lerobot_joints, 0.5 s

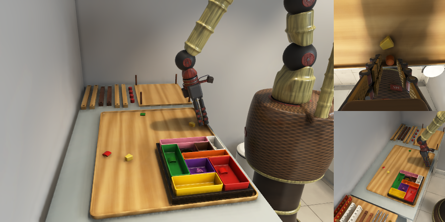R joints -16 13 38 100 -1 47 -2, 419 103 898, -30 -10 -95, 33 -95 0, 34. Torso joints 247. Base. Camera 422 1164 1379, 13 -91 -39, -99 -15 3
{"j1.pos": -15.5, "j2.pos": 12.8, "j3.pos": 38.0, "j4.pos": 100.3, "j5.pos": -1.5, "j6.pos": 47.2, "j7.pos": -2.4, "grip.pos": 26, "t1.pos": 247.3, "forward.pos": 0.0, "left.pos": 0.0, "turn_left.pos": 0.0}

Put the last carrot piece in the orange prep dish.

{"j1.pos": -15.5, "j2.pos": 13.0, "j3.pos": 38.3, "j4.pos": 100.2, "j5.pos": -1.6, "j6.pos": 46.6, "j7.pos": -2.3, "grip.pos": 13, "t1.pos": 247.4, "forward.pos": -0.1, "left.pos": 0.0, "turn_left.pos": 0.0}
